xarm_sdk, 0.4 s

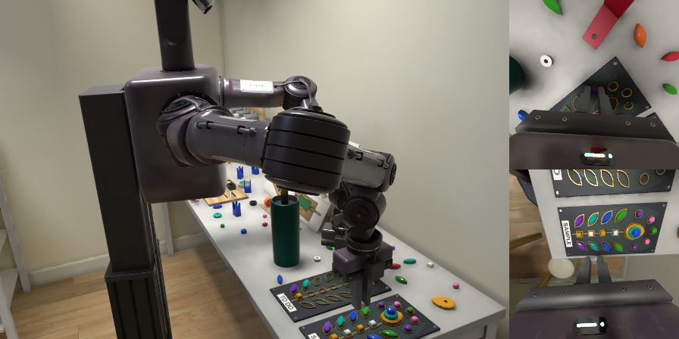R 375 -280 917, 0 0 -100, 96 29 0, 12. L 430 -19 821, 0 0 -100, 86 -51 0, 13. Base. Camera 96 -957 1460, 11 94 -33, 99 -13 -5
right.set_servo_cartesian([375.4, -280.4, 917.3, 179.9, -0.3, 107.2])
right.set_gripper_position(90)
left.set_servo_cartesian([430.0, -19.4, 821.2, -180.0, 0.0, 59.6])
left.set_gripper_position(100)
base.move(0.0, 0.0, 0.0)

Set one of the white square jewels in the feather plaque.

right.set_servo_cartesian([376.5, -280.4, 917.2, 179.9, -0.3, 107.1])
right.set_gripper_position(0)
left.set_servo_cartesian([430.1, -19.6, 822.4, -179.8, 0.0, 59.6])
left.set_gripper_position(0)
base.move(0.1, 0.0, 0.0)
